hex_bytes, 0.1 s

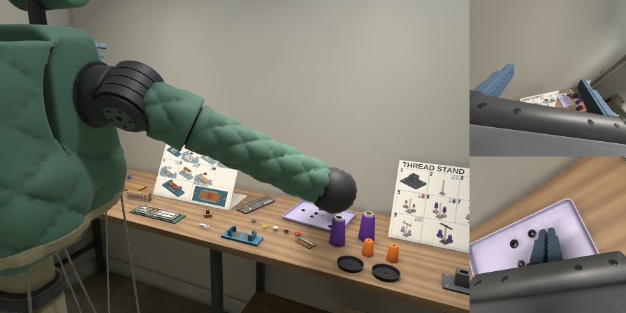R 421 662 1455, 44 80 40, 67 0 -74, 3. L -598 32 1769, 92 13 37, 39 -33 -86, 110. Base. Camera 711, 0 29 96, 100 1 0

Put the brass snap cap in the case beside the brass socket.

76675F7578208027CEFFF8018047FC800800800000800800800
